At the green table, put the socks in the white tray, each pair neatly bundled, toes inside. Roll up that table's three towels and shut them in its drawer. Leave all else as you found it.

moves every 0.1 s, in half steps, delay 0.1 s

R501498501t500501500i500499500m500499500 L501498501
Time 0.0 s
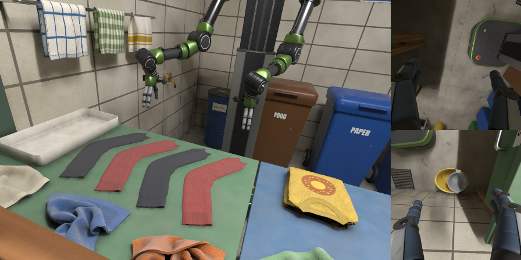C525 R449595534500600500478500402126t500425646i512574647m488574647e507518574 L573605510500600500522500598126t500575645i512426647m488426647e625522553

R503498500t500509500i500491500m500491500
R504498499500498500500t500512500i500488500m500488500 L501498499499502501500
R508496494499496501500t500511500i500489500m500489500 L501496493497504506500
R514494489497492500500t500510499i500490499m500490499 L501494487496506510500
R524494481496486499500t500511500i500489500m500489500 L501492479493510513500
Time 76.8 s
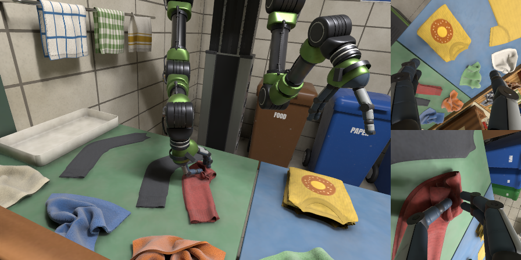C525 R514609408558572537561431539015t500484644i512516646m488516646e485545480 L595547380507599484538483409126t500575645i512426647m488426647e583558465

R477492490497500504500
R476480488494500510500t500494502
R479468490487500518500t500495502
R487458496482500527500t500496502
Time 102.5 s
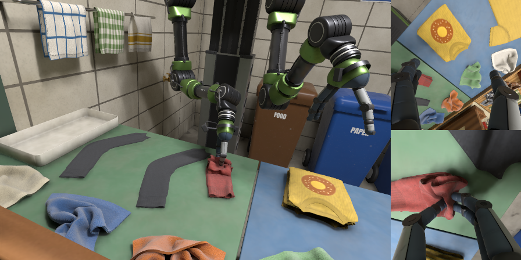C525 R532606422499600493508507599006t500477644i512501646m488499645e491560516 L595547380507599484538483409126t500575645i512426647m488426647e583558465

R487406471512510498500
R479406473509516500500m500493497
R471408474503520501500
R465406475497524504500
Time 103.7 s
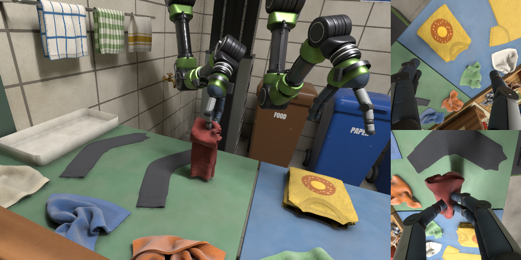C525 R516567409493599485543516589005t500477645i512500646m488499646e496555502 L595547380507599484538483409126t500575645i512426647m488426647e583558465

R496496502
hold
hold
hold
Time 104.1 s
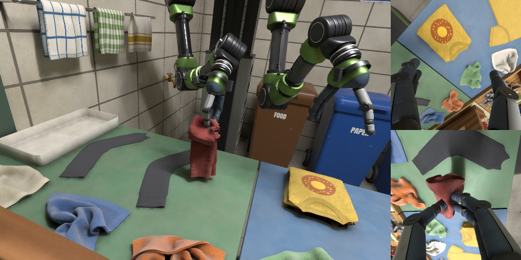C525 R516566409492598484544518588005t500477645i512500646m488499646e496555502 L595547380507599484538483409126t500575645i512426647m488426647e583558465

hold
hold
hold
hold
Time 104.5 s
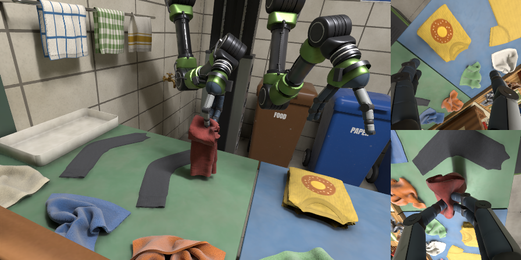C525 R516566409492598484544518588005t500477645i512500646m488499646e496555502 L595547380507599484538483409126t500575645i512426647m488426647e583558465

hold
hold
hold
hold
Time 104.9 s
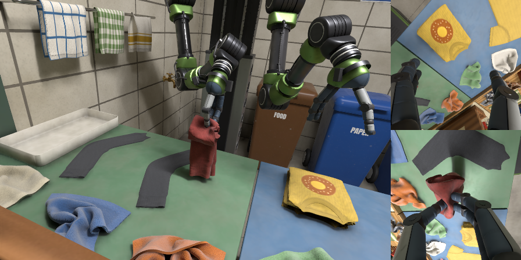C525 R516566409492598484544518588005t500477645i512500646m488499646e496555502 L595547380507599484538483409126t500575645i512426647m488426647e583558465

hold
hold
hold
hold
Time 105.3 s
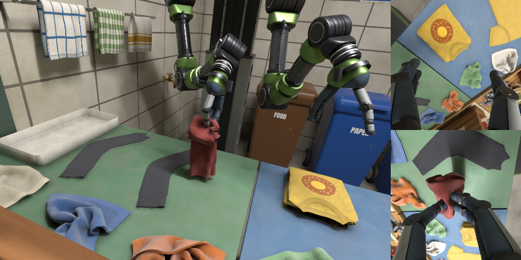C525 R516566409492598484544518588005t500477645i512500646m488499646e496555502 L595547380507599484538483409126t500575645i512426647m488426647e583558465

hold
hold
hold
hold
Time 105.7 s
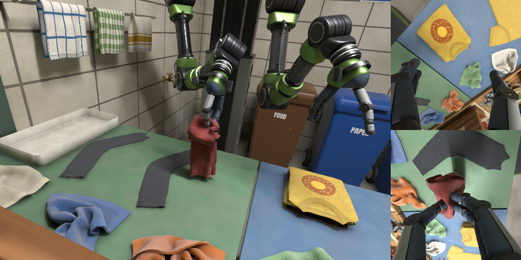C525 R516566409492598484544518588005t500477645i512500646m488499646e496555502 L595547380507599484538483409126t500575645i512426647m488426647e583558465

hold
hold
hold
hold
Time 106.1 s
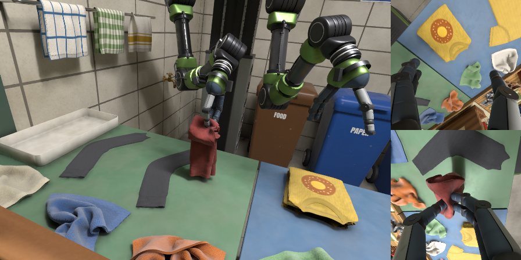C525 R516566409492598484544518588005t500477645i512500646m488499646e496555502 L595547380507599484538483409126t500575645i512426647m488426647e583558465

hold
hold
hold
R499498503
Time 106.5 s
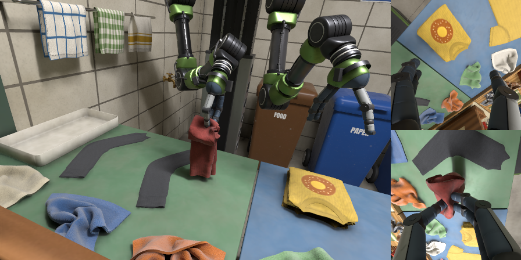C525 R516566409492598484544518588005t500477645i512500646m488499646e496555502 L595547380507599484538483409126t500575645i512426647m488426647e583558465

hold
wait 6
R496498502
R494496501499502498500
R488494499498506496500
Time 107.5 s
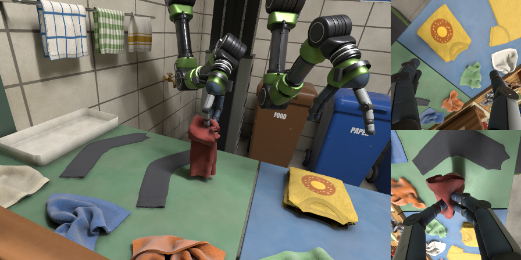C525 R516566408492598484544518588005t500477645i512500646m488499646e495555502 L595547380507599484538483409126t500575645i512426647m488426647e583558465

R483490498497512495500
R474484493494518492500
R464480492492524488500
R451478487490530485500
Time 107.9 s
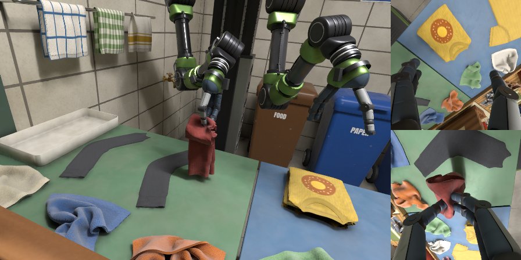C525 R512564407495598482552518583005t500477645i512500646m488499646e495555501 L595547380507599484538483409126t500575645i512426647m488426647e583558465

R441480486491534482500
R434486485491536482500
R429492485491538482500
R427498486491540482500
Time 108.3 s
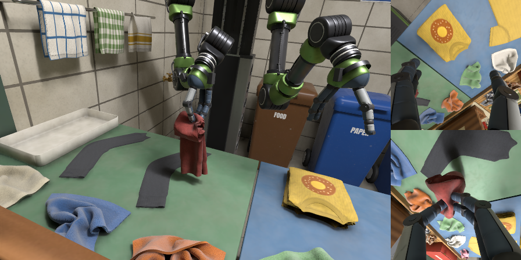C525 R502561404500597478569516571005t500477645i512500646m488499646e491555500 L595547380507599484538483409126t500575645i512426647m488426647e583558465

R425498485491540482500
R426498487491540482500
R424498488491540482500
R423500490490540480500m500493497
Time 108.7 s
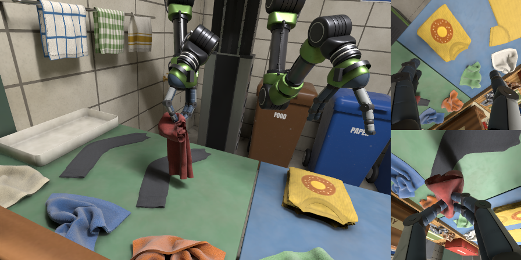C525 R491561401505596472584511553005t500477645i512500646m488499646e488555499 L595547380507599484538483409126t500575645i512426647m488426647e583558465

R423500490490540480500
R422498493490540480500
R423498495490540480500
R421498496490540480500
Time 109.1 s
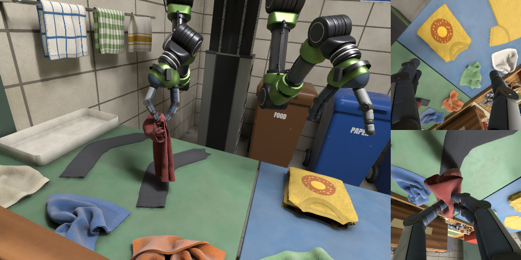C525 R478561400509593465595503532005t500477645i512499646m488499646e483555498 L595547380507599484538483409126t500575645i512426647m488426647e583558465

R422498497488540481500
R420498498488540481500
R420498501488538481500t500509497
R419498504488538481500
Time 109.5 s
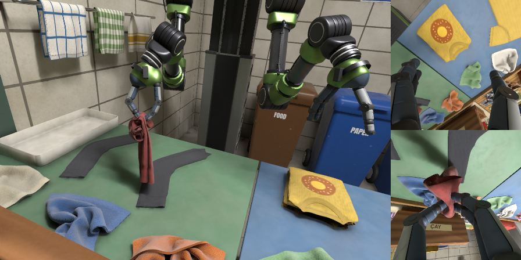C525 R466561399510590458599494511004t500477645i512499646m488499646e479555498 L595547380507599484538483409126t500575645i512426647m488426647e583558465

R420498506487538480500
R418498506487540480500
R419498508487540480500
R418498511487540480500
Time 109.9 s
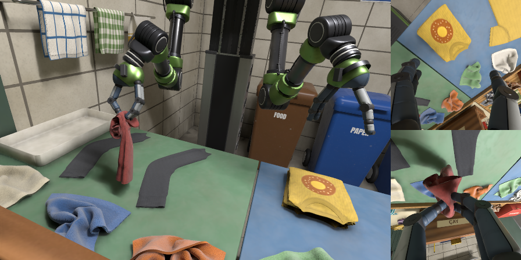C525 R453561399510586449598483490004t500478645i512499646m488499646e475555499 L595547380507599484538483409126t500575645i512426647m488426647e583558465

R419498513487538480500
R418498515486538478500
R417498518486538478500
R417498523486540478500
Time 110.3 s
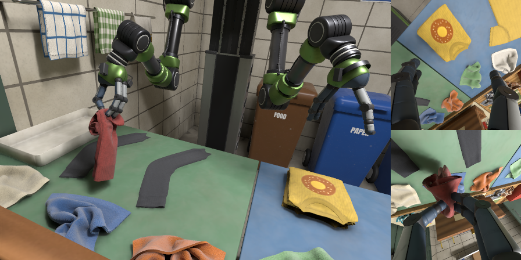C525 R439561400509580441591469472004t500478645i512499646m488499646e470555500 L595547380507599484538483409126t500575645i512426647m488426647e583558465

R418498524485540479500
R419500526485538479500
R418500529485538479500
R419500531485538479500
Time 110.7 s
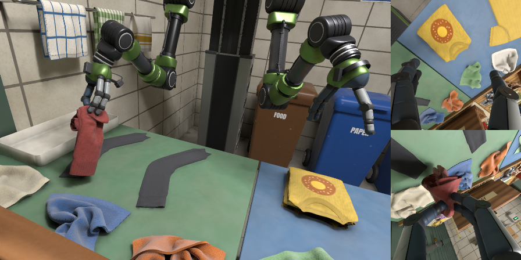C525 R426561404504574433578456456004t500478645i512499646m488499646e466556502 L595547380507599484538483409126t500575645i512426647m488426647e583558465

R418498533486540478500
R419498535484540477500
R419498540484540477500
R421500543483540475500
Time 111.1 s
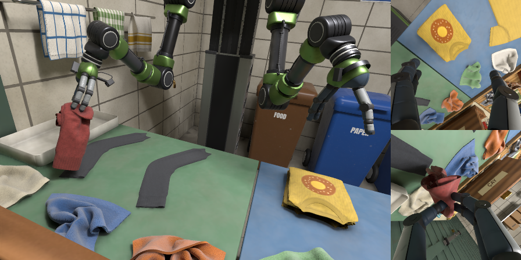C525 R413561409498568426561443445004t500478645i512499646m488498646e463556505 L595547380507599484538483409126t500575645i512426647m488426647e583558465

R422500545483540475500
R423500547483540475500
R423500551483538475500
R425500555483538475500
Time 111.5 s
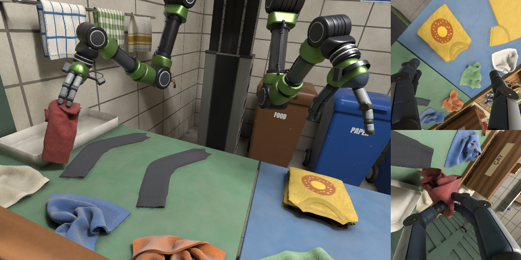C525 R400561416490561422539430440004t500478644i512499646m488498646e459556509 L595547380507599484538483409126t500575645i512426647m488426647e583558465

R426500556481538476500
R429500559480540474500
R430500561480540474500
R432500564479540473500
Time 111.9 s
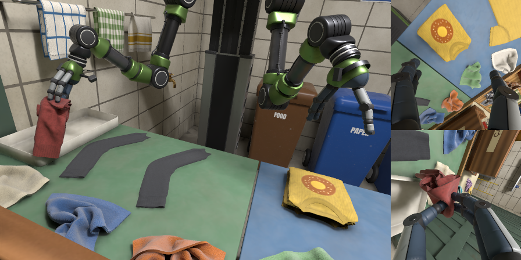C525 R388561425481555418515420443004t500478644i512499646m488498646e457557513 L595547380507598484538483409126t500575645i512426647m488426647e583558465

R436500564480538474500
R444500561481534476500
R452500554485530479500
R462500544486524482500
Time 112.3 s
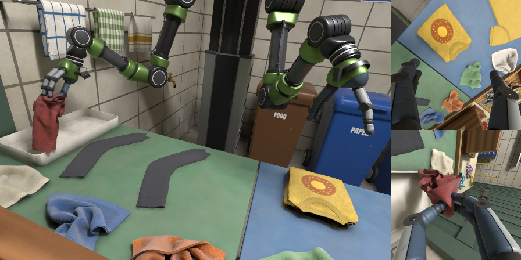C525 R378561435472549418493413451004t500478644i512499646m488498646e455557517 L595547380507598484538483409126t500575645i512426647m488426647e583558465

R471498535489518488500
R482498525493512490500
R490498516495508496500
hold
